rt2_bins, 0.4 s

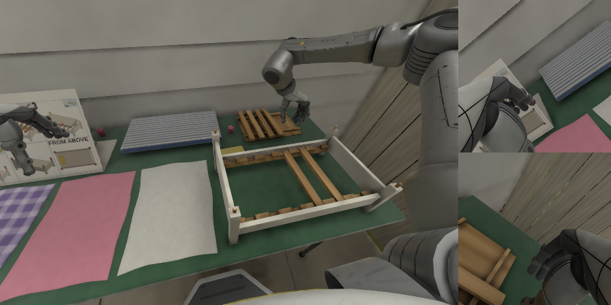R 635 -379 120, -2 1 -100, -2 -100 -1, 33, tips 14 26 134, 24 75 136, 6 75 135, -12 76 131. L 492 353 232, 0 0 -100, -100 0 0, 104, tips 9 10 133, 25 -112 135, 6 -113 135, -11 -113 131. Base. Head -12 46. Camera 133 -16 508, 68 -14 -72, -21 -98 0

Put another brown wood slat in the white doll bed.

0 186 129 121 128 127 127 174 128 128 128 128 128 128 128 128 128 128 128 128 128 128 128 128 128 128 0 128 128 128 128 128 128 128 128 128 128 128 128 128 128 128 128 128
